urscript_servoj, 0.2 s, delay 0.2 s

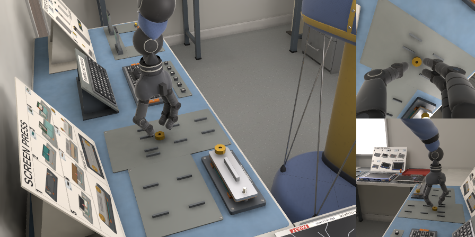R joints 108 12 -129 88 -56 19 -28, 842 -29 52, 0 0 -100, -98 -21 0, 33, tips 0 -29 176, 15 27 178, -15 27 178. Torso joints 688. Camera 1212 802 703, -38 -73 -57, -86 50 -7
servoj([1.8914, 0.2178, -2.2526, 1.5290, -0.9754, 0.3309, -0.4824])
rq_move(199)
set_thumb([0.000, -0.029, 0.176])
set_index([0.015, 0.027, 0.178])
set_middle([-0.015, 0.027, 0.178])
set_torso([0.688])

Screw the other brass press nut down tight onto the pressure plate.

servoj([1.8483, 0.2384, -2.2010, 1.5141, -1.0240, 0.2971, -0.5039])
set_thumb([0.000, -0.028, 0.176])
set_torso([0.681])
